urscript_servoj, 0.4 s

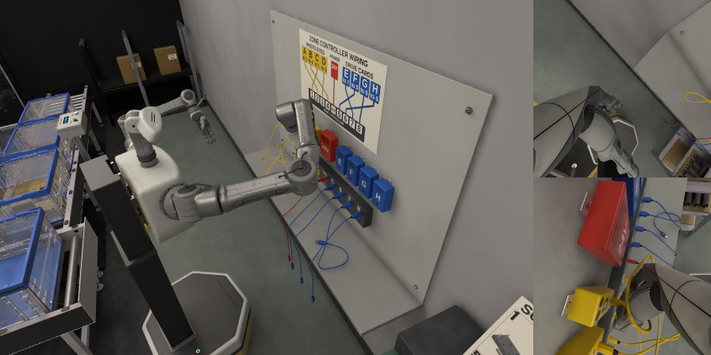R joints 85 51 -56 87 -104 95 -5, 705 -120 1061, 61 48 -63, -19 -68 -71, 0, tips 18 40 121, 19 62 123, 7 48 68, -12 46 60. L joints 11 86 -5 92 -61 89 -109, 462 408 991, -23 -89 -38, -37 -28 89, 104, tips 9 10 133, 25 -112 135, 6 -113 135, -11 -113 131. Torso joints 630. Base. Camera -128 -1095 1856, 42 68 -60, 81 -58 -10
servoj([1.4820, 0.8843, -0.9762, 1.5140, -1.8171, 1.6536, -0.0836]) # right
rq_move(255) # right
set_thumb([0.018, 0.040, 0.121]) # right
set_index([0.019, 0.062, 0.123]) # right
set_middle([0.007, 0.048, 0.068]) # right
set_ring([-0.012, 0.046, 0.060]) # right
servoj([0.1839, 1.5057, -0.0885, 1.6056, -1.0571, 1.5554, -1.8986]) # left
rq_move(0) # left
set_thumb([0.009, 0.010, 0.133]) # left
set_index([0.025, -0.112, 0.135]) # left
set_middle([0.006, -0.113, 0.135]) # left
set_ring([-0.011, -0.113, 0.131]) # left
set_torso([0.630])
set_base([0.000, 0.000, 0.0000])

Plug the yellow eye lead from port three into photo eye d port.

servoj([1.4831, 0.8758, -0.9792, 1.4737, -1.8239, 1.6427, -0.1144]) # right
set_thumb([0.020, 0.063, 0.111]) # right
set_index([0.024, 0.039, 0.109]) # right
servoj([0.1933, 1.5027, -0.0965, 1.6021, -1.0599, 1.5575, -1.8970]) # left
set_middle([0.007, -0.113, 0.135]) # left
